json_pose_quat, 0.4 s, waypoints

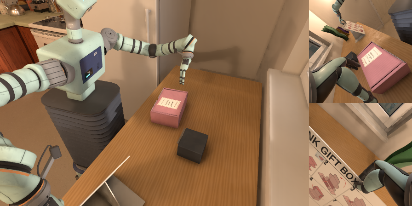R 433 -622 1035, -25 10 -96, 90 -33 -27, 0, tips 12 31 104, 15 41 105, 3 42 104. L 557 200 955, 2 0 -100, -4 100 -1, 81, tips 13 10 103, 18 -89 104, 4 -89 106. Base. Camera 676 -692 1497, -24 73 -63, 95 30 -2
{"right": {"position": [0.433, -0.622, 1.035], "rotation": [0.112, -0.813, -0.567, 0.075], "gripper": 0.000, "thumb": [0.012, 0.031, 0.104], "index": [0.015, 0.041, 0.105], "middle": [0.003, 0.042, 0.104]}, "left": {"position": [0.557, 0.200, 0.955], "rotation": [0.012, -0.022, 1.000, -0.002], "gripper": 0.081, "thumb": [0.013, 0.010, 0.103], "index": [0.018, -0.089, 0.104], "middle": [0.004, -0.089, 0.106]}, "base": [0.000, 0.000, 0.000]}

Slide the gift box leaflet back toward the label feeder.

{"right": {"position": [0.445, -0.558, 1.034], "rotation": [0.110, -0.813, -0.568, 0.073], "thumb": [0.015, 0.052, 0.095], "index": [0.017, 0.030, 0.099], "middle": [0.004, 0.039, 0.102]}, "left": {"position": [0.557, 0.201, 0.955], "rotation": [0.012, -0.022, 1.000, -0.003], "index": [0.018, -0.089, 0.105]}}
